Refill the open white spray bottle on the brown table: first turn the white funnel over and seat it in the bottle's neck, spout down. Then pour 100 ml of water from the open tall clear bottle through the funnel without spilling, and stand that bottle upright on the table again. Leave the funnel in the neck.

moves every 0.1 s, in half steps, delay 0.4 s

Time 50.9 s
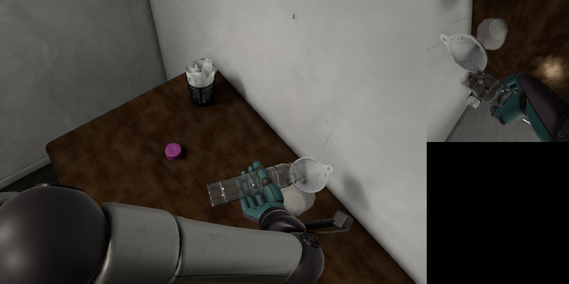C560 R518655326475500597504600501009t515530622i522559624m504551624r487557621l472588610e459570269

hold
hold
hold
hold
hold
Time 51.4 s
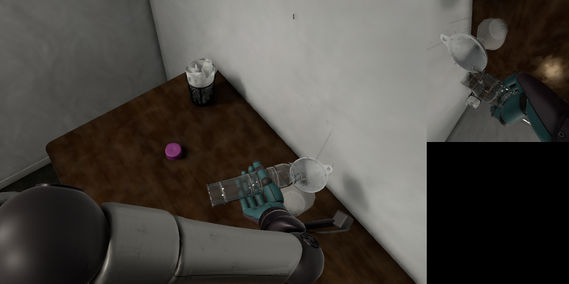C560 R518655326475500597504600501009t515530622i522559624m504551624r487557621l472588610e459570269

hold
hold
hold
hold
R496498499501500498500
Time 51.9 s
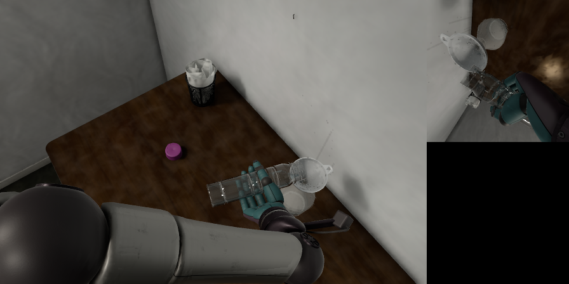C560 R518655326475500597504600501009t515530622i522559624m504551624r487557621l472588610e459570269

R496500499502500493500
R496502499503500487500
R496504499504500478500
R496506499506500469500
R496506499506500463500
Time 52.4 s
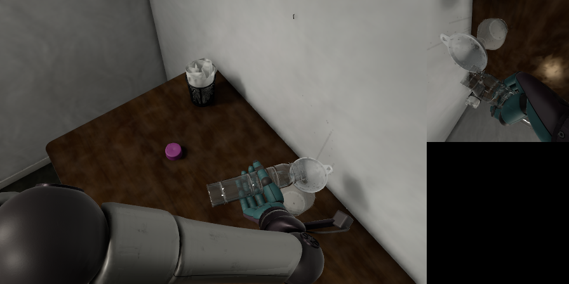C560 R518656326475500597505600501009t515530622i522559624m504551624r487557621l472588610e459570268

R494508500509500456500
R491510498509500452500
R485510498511500449500
R481508497510500447500
R472504495510500445500
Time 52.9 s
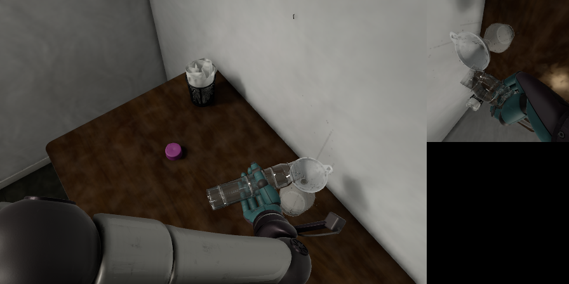C560 R517657326475501597524597506009t515530622i522559624m504551624r487557621l472588610e458568263

R465504493511500443500
R458504491513500442500e468538407
R454504492513500442500e466552408
R452506499512500445500
R449506510510498447500
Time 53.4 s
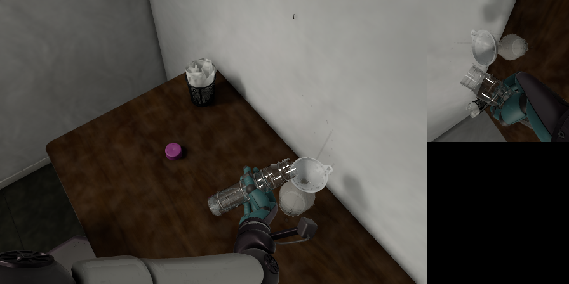C560 R514659325475502597559580514009t515530622i522559624m504551624r487557621l472588610e454571248

R445508532511492456500
R441510556511486466500
R436512582510480476500
R434514597508478483500
R429514605508476485500
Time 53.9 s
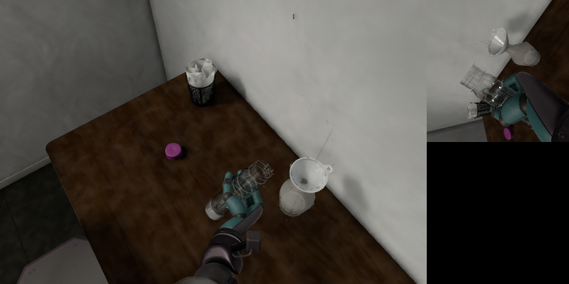C560 R505661324475502597585548521009t515530622i522559624m504551624r487557621l472588610e447584230

R429516605506476486500
R429516605508476485500
R429514605506476486500
R430514607507476488500
R430514607507476488500e527542569
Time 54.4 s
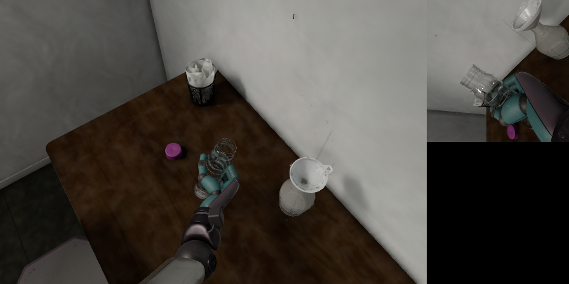C560 R490664342461500592588532537009t515530622i522558624m504551624r487557621l472588610e450596234

R430516607507476488500e528542577
R429514605508476485500e524542580
R429514605508476485500e522540585
R429514605506476486500
R431516602506476486500
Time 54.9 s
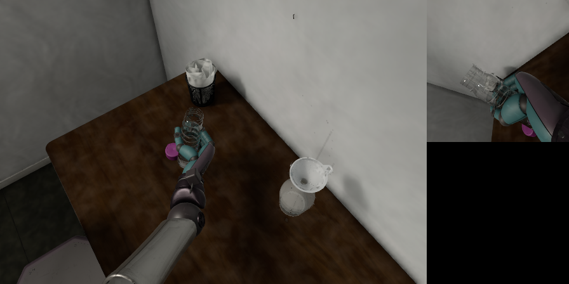C560 R474667365445500584582520554009t515530622i522558624m504551624r487557621l472588610e456606248

R436518597507478488500
R447526579506482490500
R460534559504488493500
R478542533
R488542516501498498500
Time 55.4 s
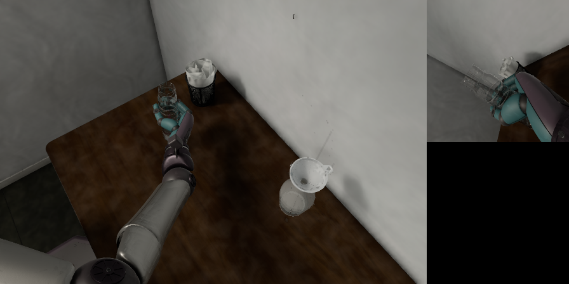C560 R459671387431501572572509569009t515530622i522558624m504551624r487557621l472588610e459615267

R497536503
R498526499
R499516498
R499510498
hold
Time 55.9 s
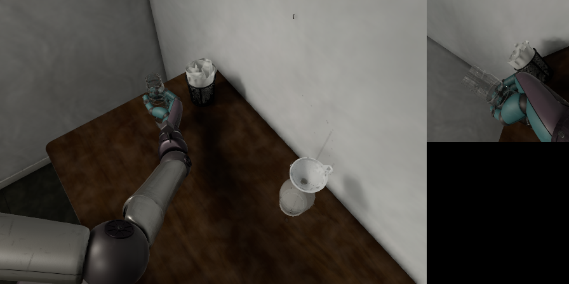C560 R452679396426502567567504574009t515530622i522558624m504551624r487557621l472588610e458622277

hold
hold
hold
hold
hold
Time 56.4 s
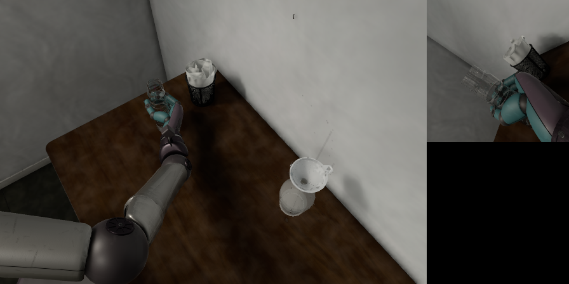C560 R452682396426502567567504574009t515530622i522558624m504551624r487557621l472588610e457624278

R499498498
hold
hold
Rt501511497i499493498m500498499r500499500
Rt499500500i500499500m500499500r500499500l500501500
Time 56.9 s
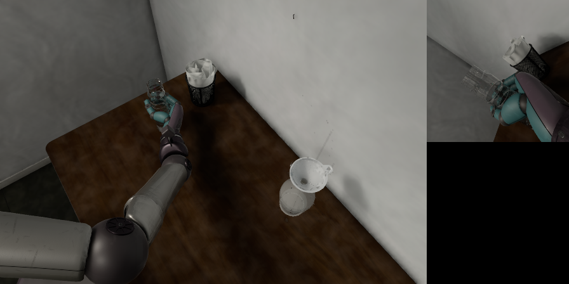C560 R452683396426502567567504574009t515530622i522558624m504551624r487557621l472588610e457624278

Rt500498500i500502500m500502500r500502500l500502499
Rt500497500i500504500m500504500r500505500l500504499
Rt501491501i500512500m500520502r500512500l501506498
Rt501474501i500526500m500530501r499525501l500510496
Rt501471501i500528500m500531501r499523501l500508496
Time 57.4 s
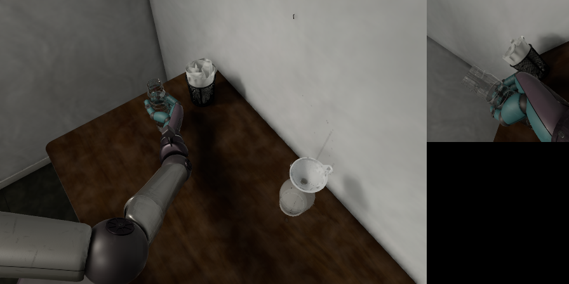C560 R452683396426502567567504574013t514528623i522560625m504551624r487557621l472588610e457624278

Rt501481501i499518500m500521500r500515501l501506497
Rt500496500m500511500r501511500l500507496
Rt500504500l500506497
R503500495t500493500i500511500m500514500r500517499l499505497
R507500490t500487499i500515499m500517500r500514499
